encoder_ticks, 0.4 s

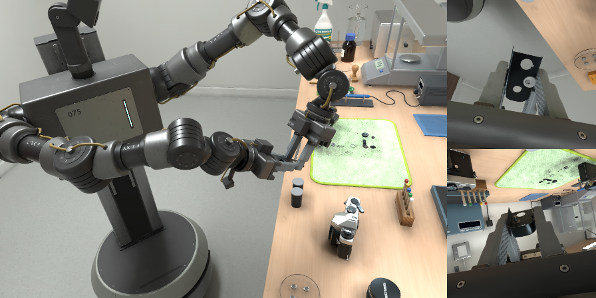R joints 91 -24 -71 41 -49 11 67, 553 351 187, 3 86 -52, -100 3 -1, 31. L joints -41 137 25 85 -35 60 51, 554 378 180, -2 -52 -85, 100 -5 1, 34. Torso joints 552. Camera 1049 -57 704, -73 35 -59, 50 86 -10
3085,1776,1242,2516,1490,2171,2808,31,1577,3610,2327,3016,1652,2736,2624,34,552

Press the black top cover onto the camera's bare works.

3085,1776,1241,2515,1491,2171,2807,52,1579,3610,2327,3018,1651,2733,2625,0,552
